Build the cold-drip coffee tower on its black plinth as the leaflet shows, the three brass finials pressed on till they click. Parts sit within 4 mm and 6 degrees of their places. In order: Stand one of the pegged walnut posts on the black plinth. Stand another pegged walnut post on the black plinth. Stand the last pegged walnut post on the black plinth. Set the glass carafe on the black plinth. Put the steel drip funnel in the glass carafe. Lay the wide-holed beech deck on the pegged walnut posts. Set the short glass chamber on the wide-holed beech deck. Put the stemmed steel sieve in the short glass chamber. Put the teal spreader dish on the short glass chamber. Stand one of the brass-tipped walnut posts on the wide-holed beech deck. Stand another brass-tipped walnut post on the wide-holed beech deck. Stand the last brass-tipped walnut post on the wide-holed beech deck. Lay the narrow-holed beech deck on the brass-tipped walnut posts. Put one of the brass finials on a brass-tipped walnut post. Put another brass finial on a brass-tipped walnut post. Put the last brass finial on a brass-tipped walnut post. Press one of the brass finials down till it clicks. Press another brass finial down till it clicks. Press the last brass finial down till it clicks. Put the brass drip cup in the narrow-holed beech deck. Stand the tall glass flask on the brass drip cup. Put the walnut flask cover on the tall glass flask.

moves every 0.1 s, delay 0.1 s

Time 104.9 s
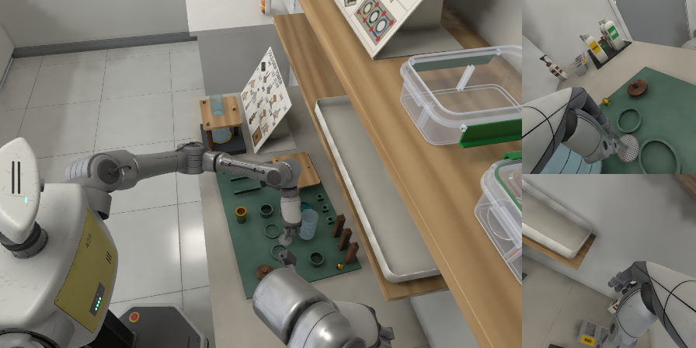C552 R540668294500600500600500501104t509490633i525612635m507613635r489613631e475653225 L527782410501600495484505599001t517462634i518437635m507453577r489456569e441738458

L499489499t501488497m500500497r500500497
L499483500t501488497m500500497r500500497
L499480500t501488497m500500497r500499497
L498484500
L499491499t501488496m500500497r500499497
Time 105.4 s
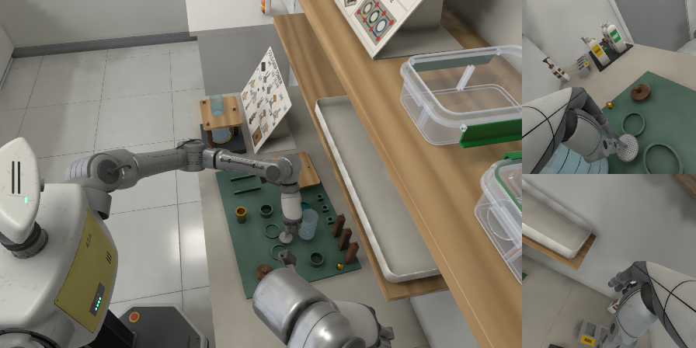C552 R540668294500600500600500501104t509490633i525612635m507613635r489613631e475653225 L527776410501600495484505599001t517462634i517437635m507453573r489456564e442736459

L499497499
Lt501488496m500500497r500499498
hold
L496496504t501489496m500499498r500499499
L492491513
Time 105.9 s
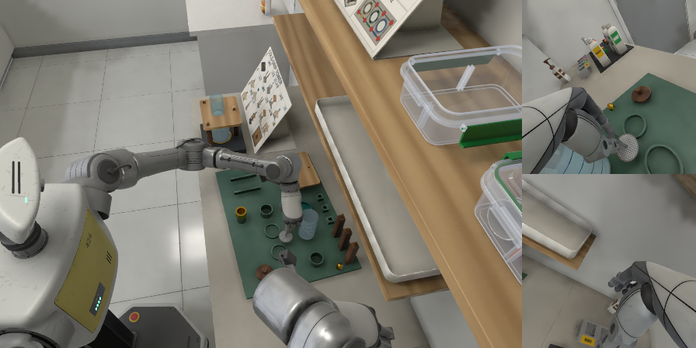C552 R540668294500600500600500501104t509490633i525612635m507613635r489613631e475653225 L527774410501600495484505599001t517461634i517437635m507452569r489454561e442735460

L486485524500498500500
L480480534500495501500
L476478541500491501500
L475477545500488501500
L475476545500485500500
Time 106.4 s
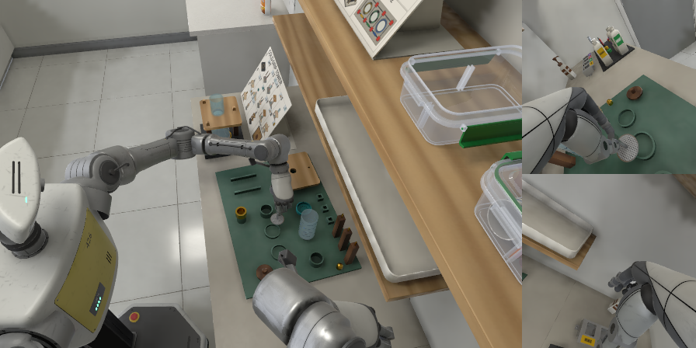C552 R540668294500600500600500501104t509490633i525612635m507613635r489613631e475653225 L517765428501600495472505596001t517462634i517437635m507452568r489454561e428729472

L476476544500483500500e462487522
L477477542500481501500e463488519
L478478539500480501500
L479479537501480501500
L481480535501481501500t501488497m500500499r500499499
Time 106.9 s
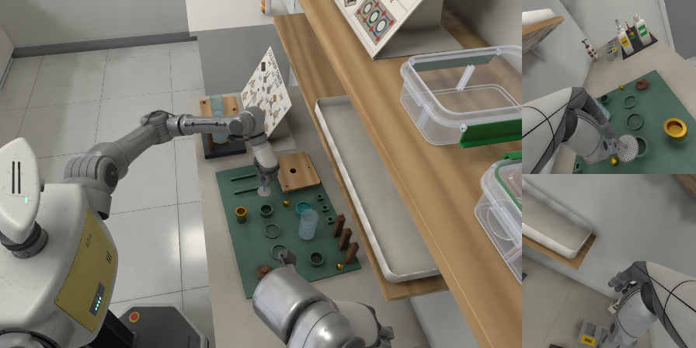C552 R540668294500600500600500501104t509490633i525612635m507613635r489613631e475653225 L506755448502600495445505583001t517462634i517437635m507452568r489454561e411723480

L482481533500481501500
L482481531500480500500
L482481531501480500500
L482481530501480501500
L483482529500481501500
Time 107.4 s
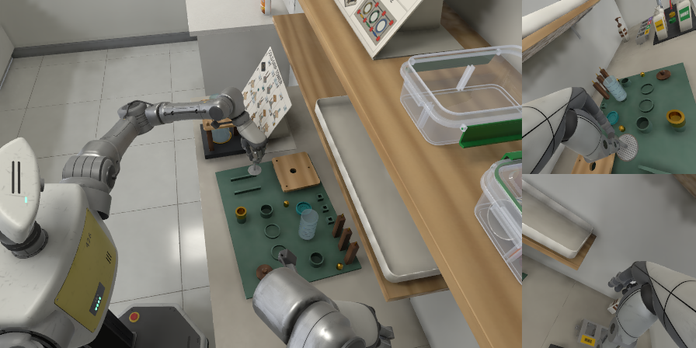C552 R540668295500600500600500501104t509490633i525612635m507613635r489613631e475653225 L497745465503600497419504558001t517461634i517437635m507452568r489453560e393716485

L483482529500481500500
L483482529501480500500
L483481529501480501500t501488496
L483481529501480501500
L484481529501481501500
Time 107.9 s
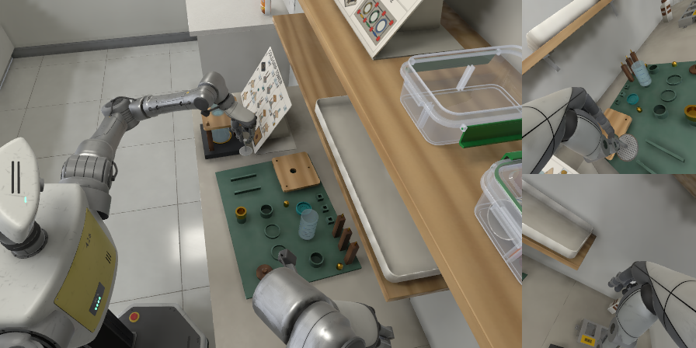C552 R540668295500600500600500501104t509490633i525612635m507613635r489613631e475653225 L488736481503600498404504526001t517461634i517437635m507452568r489453560e381713486

L484481529501481501500t501489496
L483481530500480501500t501489496
L482482531501480500500t501488496
L482482532501480500500t501488497
L481481533501480501500t501488497
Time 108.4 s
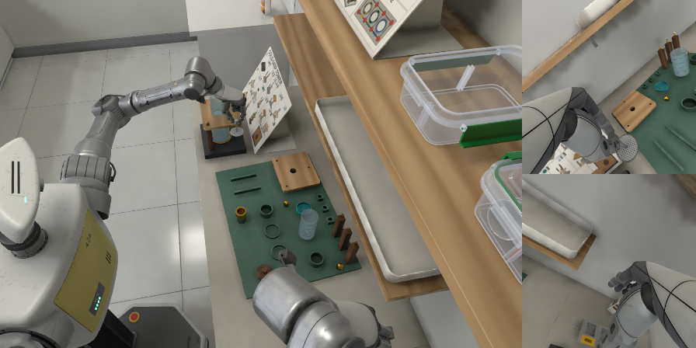C552 R540668295500600500600500501104t509490633i525612635m507613635r489613631e475653225 L480727498503600499400503491001t517461634i517437635m507452568r489453560e373711485

L480481535501480501500t501488497
L479482537501480501500t501488496
L478483540501481501500t501488496
L476484544501482501500t501488496
L474487547501483501500t501488496
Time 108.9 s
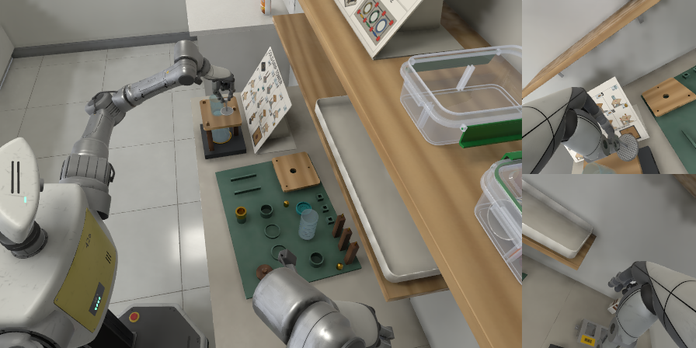C552 R540668294500600500600500501104t509490633i525612635m507613635r489613631e475653225 L469718517502600501410503457001t517461634i517437635m507452568r489453560e369708485

L474492546501487501500t501488496
L476497542501491500500t501488496
L482504531t501488496
L490511516t501488496
L497512504t501488496
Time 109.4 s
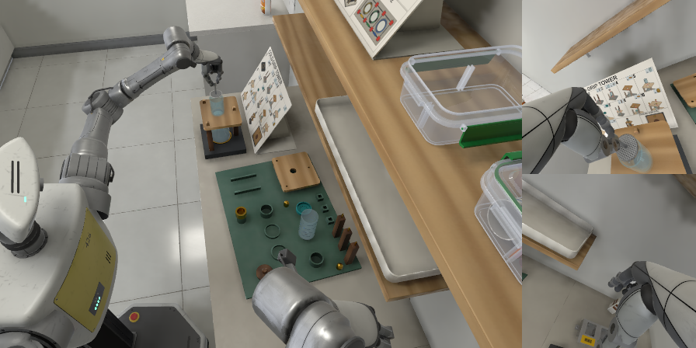C552 R540668295500600500600500501104t509490633i525612635m507613635r489613631e475653225 L458717538502600501419502442001t517461634i517437635m507452568r489453560e367706485

Lt501488496
Lt501488496
Lt501488496
L498499499500499500500t501488496
Lt501488496
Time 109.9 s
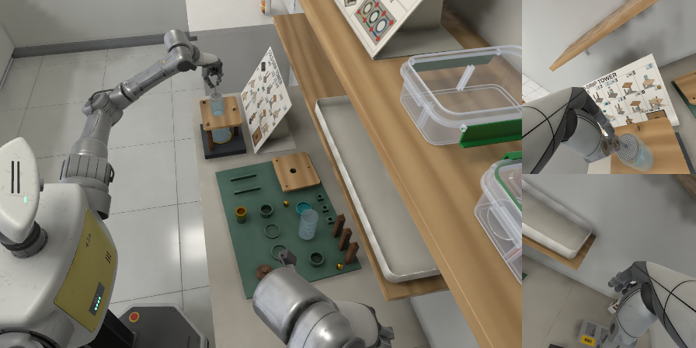C552 R540668294500600500600500501104t509490633i525612635m507613635r489613631e475653225 L458719538502600502419502442001t517461634i517437635m507452568r489453560e367708485

L499499499500500500500t501488496
Lt501488496
Lt501488497i502511497
L499502498t501488497
L499505498t501489496
L499507499501500500500t501489496i502512496
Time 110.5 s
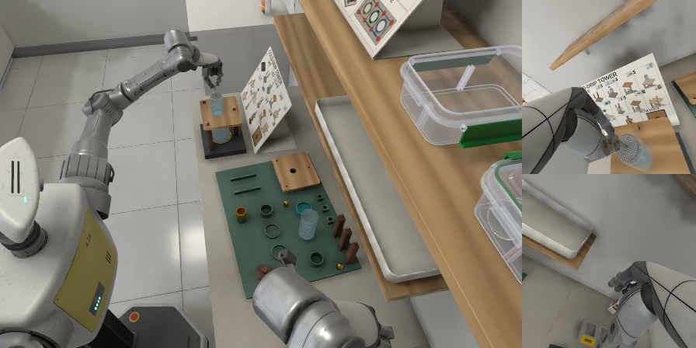C552 R540668294500600500600500501104t509490633i525612635m507613635r489613631e475653225 L458720538502600502419502442001t517461635i517436636m507452568r489453560e367708484

L499508499t501489496
L499512499t501489497
L499516499t501489496
L499518499t501489496
L498518499t501489496
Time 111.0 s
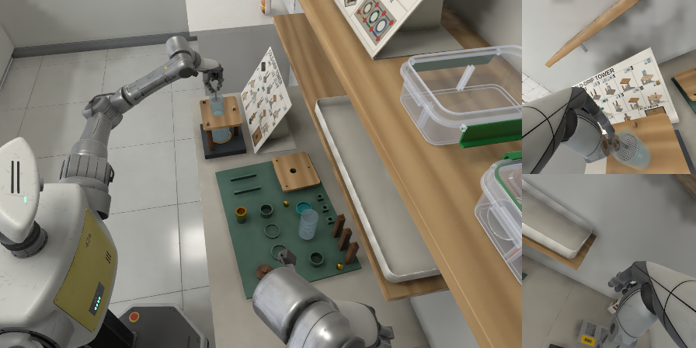C552 R540668294500600500600500501104t509490633i525612635m507613635r489613631e475653225 L458727538502600502419503442001t517461634i518436636m507452567r489453560e366713483

L498515499
L499513499
L499513498
L499512499
L499506499
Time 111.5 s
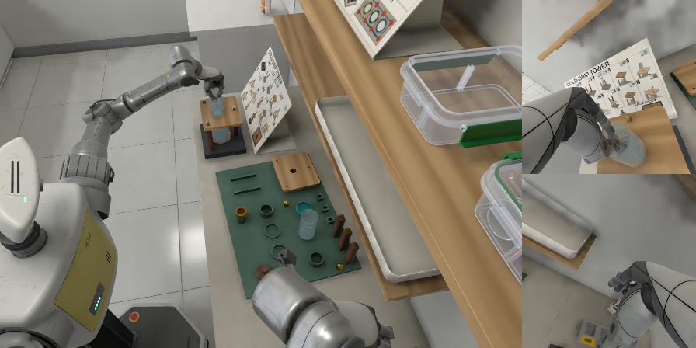C552 R540668295500600500600500501104t509490633i525612635m507613635r489613631e475653225 L458735538501600502419502442001t517461634i518437636m507452567r489453560e365716481

hold
hold
hold
hold
L498499498
hold
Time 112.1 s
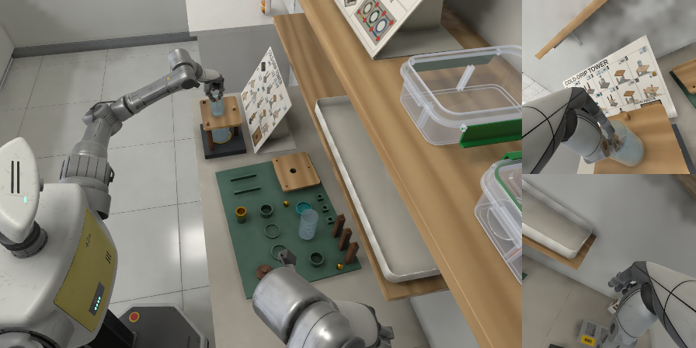C552 R540668294500600500600500501104t509490633i525612635m507613635r489613631e475653225 L458737538502600502419503442001t517461634i518437636m507452567r489453560e365717481

L499498498
hold
hold
hold
L498498499t501494498i501506498
L498495499t500499500i500501500
